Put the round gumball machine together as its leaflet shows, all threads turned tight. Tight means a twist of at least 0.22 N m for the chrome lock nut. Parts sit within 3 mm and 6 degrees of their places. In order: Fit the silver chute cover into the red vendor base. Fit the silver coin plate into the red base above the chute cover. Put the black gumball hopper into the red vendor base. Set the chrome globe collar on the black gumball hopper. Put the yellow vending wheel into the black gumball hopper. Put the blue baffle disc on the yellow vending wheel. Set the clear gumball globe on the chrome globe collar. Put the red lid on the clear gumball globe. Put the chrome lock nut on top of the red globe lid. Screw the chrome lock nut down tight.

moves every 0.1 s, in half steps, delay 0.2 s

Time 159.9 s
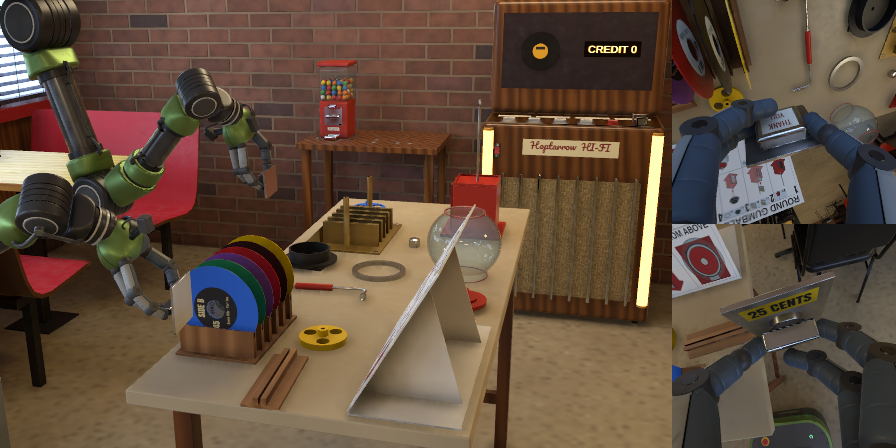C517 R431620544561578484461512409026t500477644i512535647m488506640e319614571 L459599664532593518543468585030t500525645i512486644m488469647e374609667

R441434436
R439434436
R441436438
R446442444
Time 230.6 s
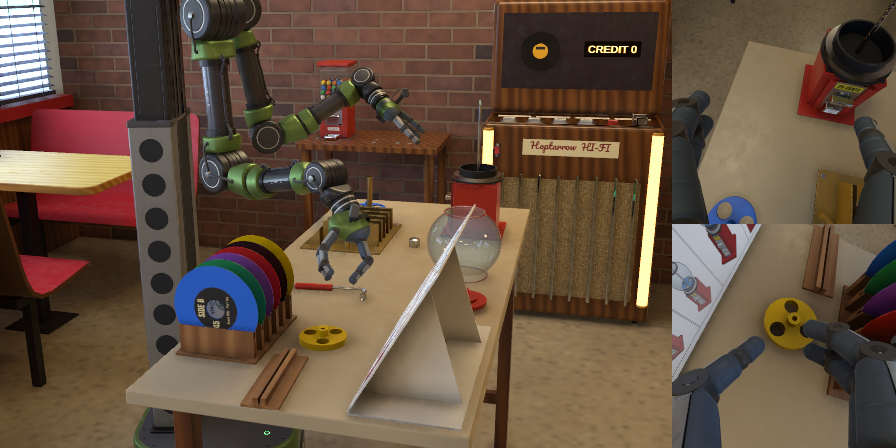C517 R499650645482568429404472498034t500474645i512525647m488525647e428614743 L559614853573567488484500401126t500574645i512428647m488428647e444613859

hold
R494508494
hold
hold
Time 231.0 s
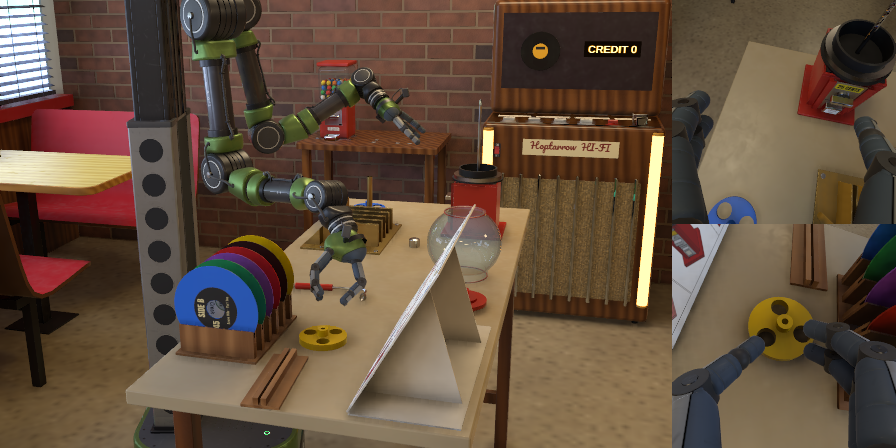C517 R495658641475566429404473509034t500474645i512525647m488525647e430614742 L559614853573567488484500401126t500574645i512428647m488428647e444613859

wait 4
R498500502
hold
hold
R495510490
R491520481
R485532467
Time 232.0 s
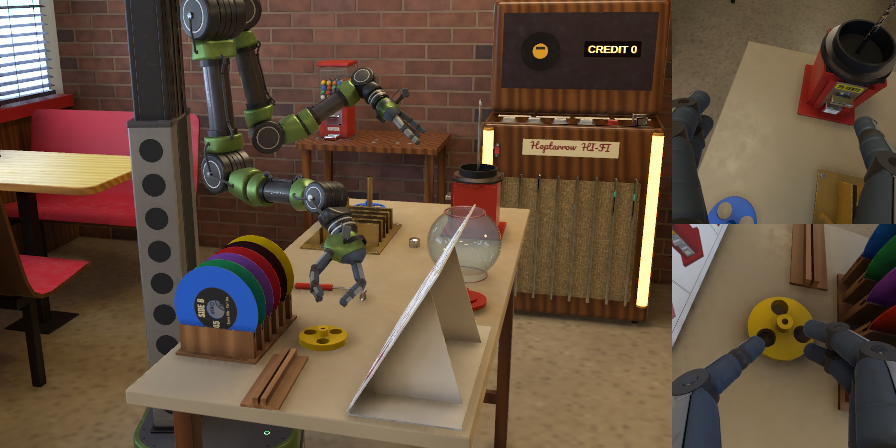C517 R495658640475566429404474509034t500474645i512525647m488525647e430614742 L559614853573567488484500401126t500574645i512428647m488428647e444613859

R481538461
R481542457
R481540459
R483534461
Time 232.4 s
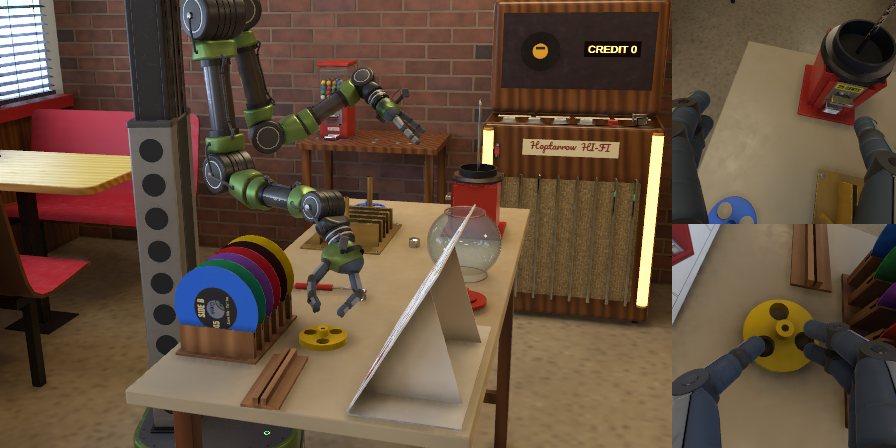C517 R493663636475566429404474509034t500474645i512525647m488525647e431614740 L559614853573567488484500401126t500574645i512428647m488428647e444613859

R486530469
R488520477
R493510488
R496504496500502500500
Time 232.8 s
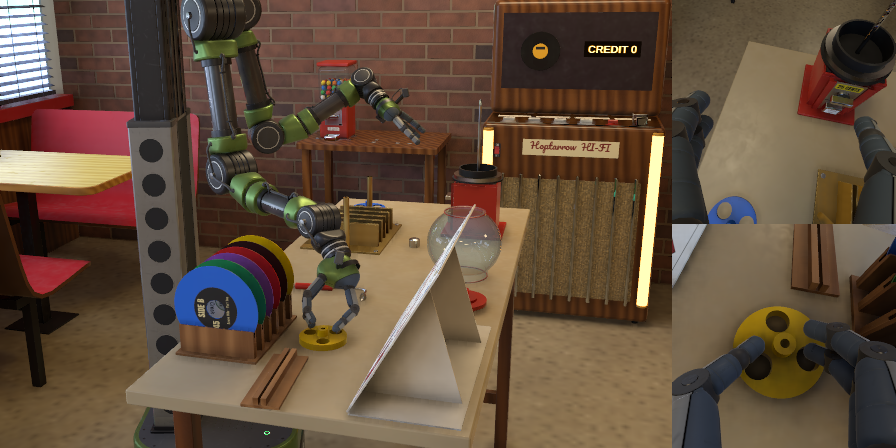C517 R491669630475566429404474509034t500474645i512525647m488525647e433613737 L559614853573567488484500401126t500574645i512428647m488428647e444613859

R496504500500502500500
hold
Rt500498501
Rt500499501m500491500
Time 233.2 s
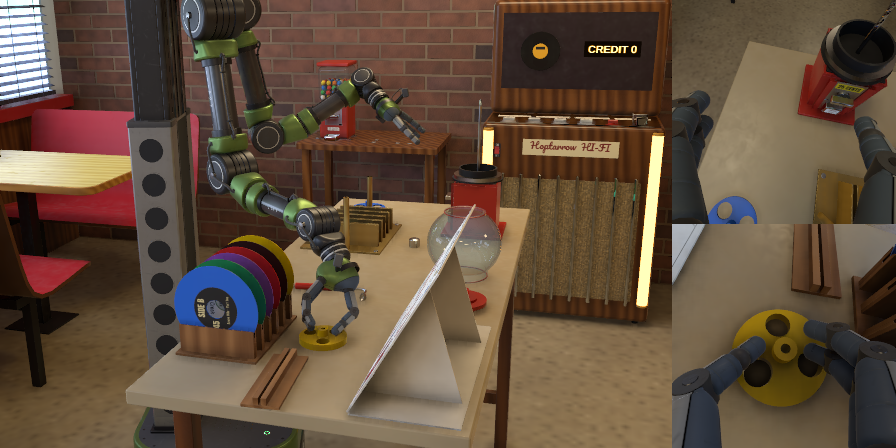C517 R491669629475566429404474510033t500475645i512525647m488525647e434613736 L559614853573567488484500401126t500574645i512428647m488428647e444613859

Rt500504500m500489498
Rt500510501m500489498
Rt500508502m500489497
Rt500507502m500488496
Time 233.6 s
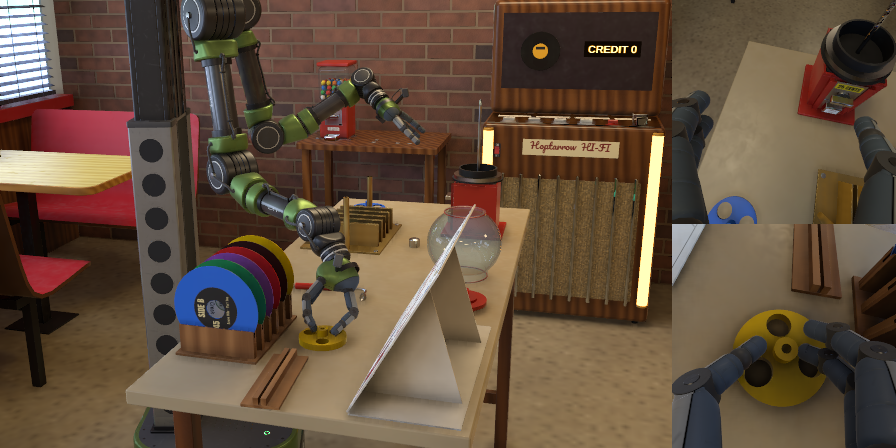C517 R491669629475566429404474510028t500477645i512525647m488518646e434613736 L559614853573567488484500401126t500574645i512428647m488428647e444613859

Rt500509500m500488495
Rt500510499m500487495
hold
hold
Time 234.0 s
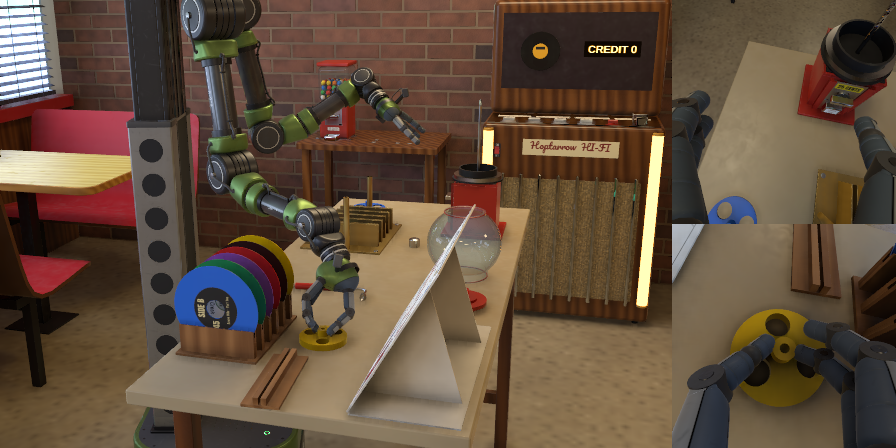C517 R491669629475566429404474510019t500484648i512525647m488515646e434613736 L559614853573567488484500401126t500574645i512428647m488428647e444613859

hold
R496482502
R498462504
R505434514500496500500
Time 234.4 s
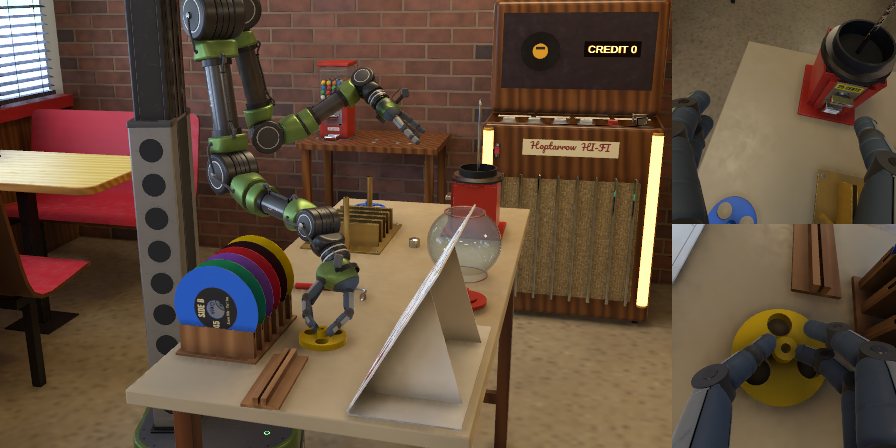C517 R491669628475566429404474510018t500485648i512525647m488515646e434613736 L559614853573567488484500401126t500574645i512428647m488428647e444613859

R516418529500490500500
R530412554500480500500
R544412577500472502500
R555416594500466502500
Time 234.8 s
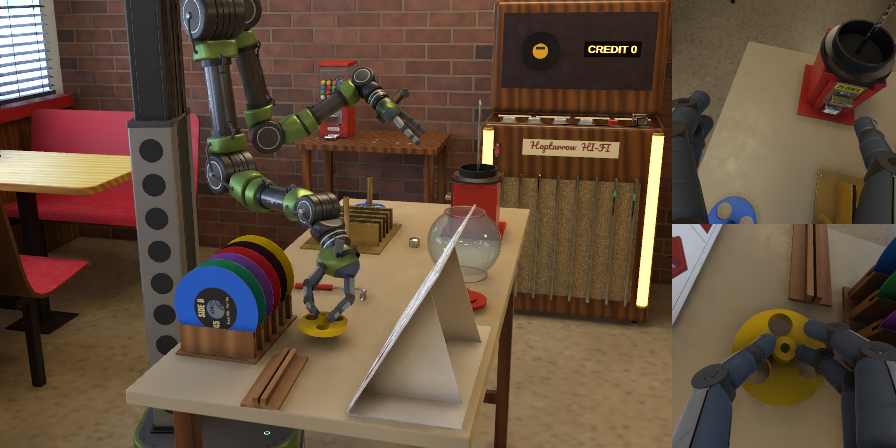C517 R492660631477566428404474507019t500485649i512525647m488515646e433613738 L559614853573567488484500401126t500574645i512428647m488428647e444613859

R562416602500464502500
R564418606500462502500
R562418608500462502500
R562418610502462500500
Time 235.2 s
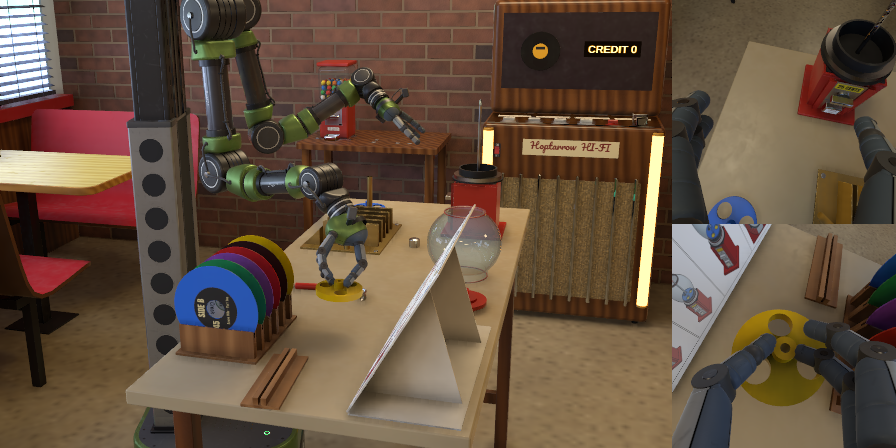C517 R501647645489566425404473490019t500485649i512525647m488515646e428614743 L559614853573567488484500401126t500574645i512428647m488428647e444613859

R562418610502462500500
R564420610502460500500
R564422611502460500500
R564422611502460500500
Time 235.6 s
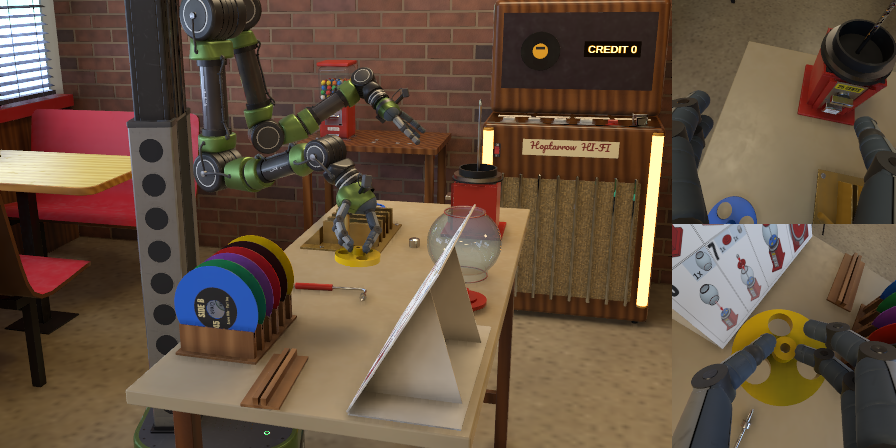C517 R511635662504566425408473471019t500485649i512525647m488515646e424614747 L559614853573567488484500401126t500574645i512428647m488428647e444613859

R564422611502462500500
R564422611500462500500
R565424613500462500500
R563426614502460500500
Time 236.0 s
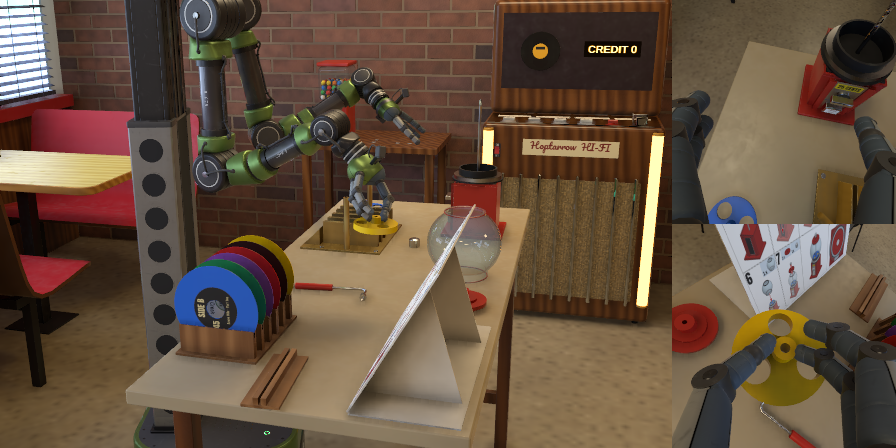C517 R521623679519566428416473453019t500485649i512525647m488515646e424614747 L559614853573567488484500401126t500574645i512428647m488428647e444613859

R563426614502460498500
R563426612502462498500
R564426611502462498500
R564424611502462498500
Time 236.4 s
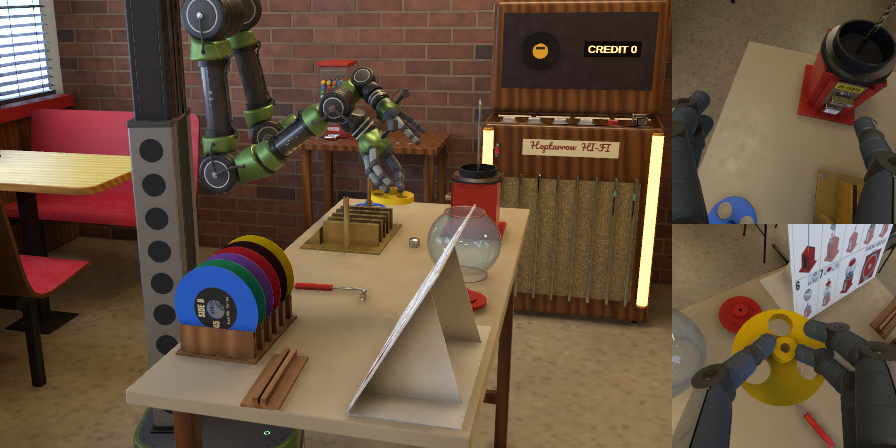C517 R531611697534567433428473436019t500485649i512525647m488515646e428614745 L559614853573567488484500401126t500574645i512428647m488428647e444613859

R565426613502462498500
R563424612502462498500
R563426614502462498500
R563426612500462498500
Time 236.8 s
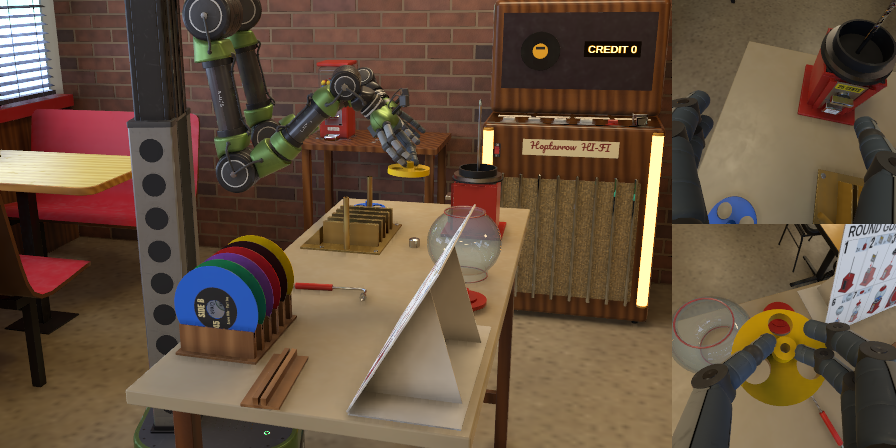C517 R542600714547566442442474423019t500485649i512525647m488515646e437613743 L559614853573567488484500401126t500574645i512428647m488428647e444613859

R564426611500462498500
R564426611500462498500
R564426611502462498500
R564428611502460498500
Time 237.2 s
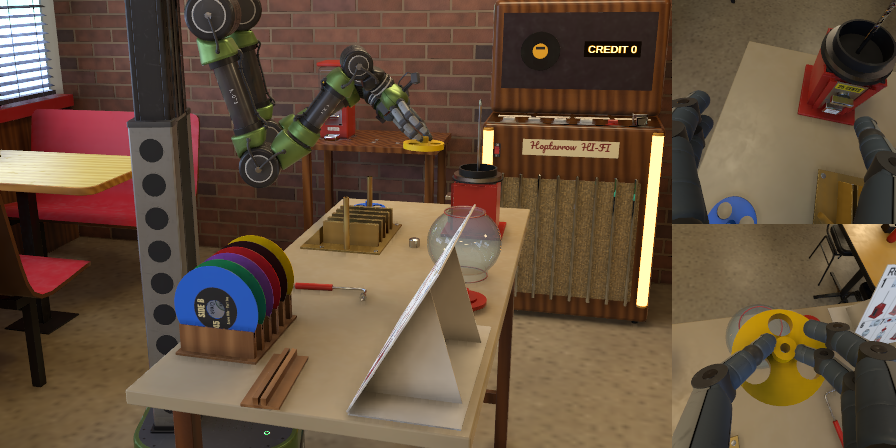C517 R552589732558566453458474413019t500485649i512525647m488515646e451611744 L559614853573567488484500401126t500574645i512428647m488428647e444613859

R567430613502460496500
R567432613500458496500
R569436615500458498500
R569440615500456498500
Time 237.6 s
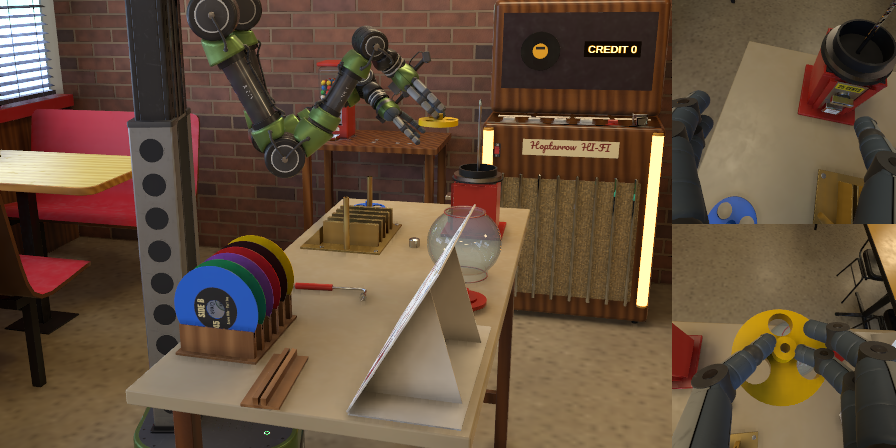C517 R562578750568565466477475406019t500485649i512525647m488515646e465605748 L559614853573567488484500401126t500574645i512428647m488428647e444613859

R569444617500454498500
R569452617500452498500
R569458619500450498500
R569470619500448500500
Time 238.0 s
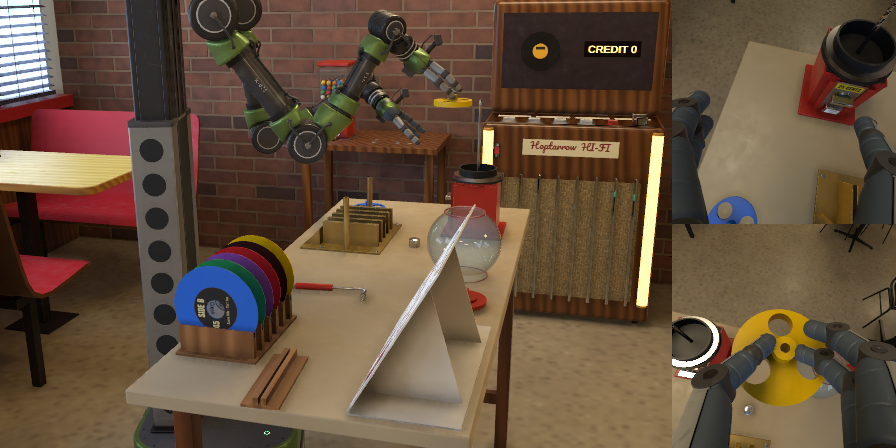C517 R573569769574565482499475403019t500485649i512525647m488515646e478598753 L559614853573567488484500401126t500574645i512428647m488428647e444613859

R571480619500446500500
R569492619500444500500
R569500619500442500500
R565510615500442500500
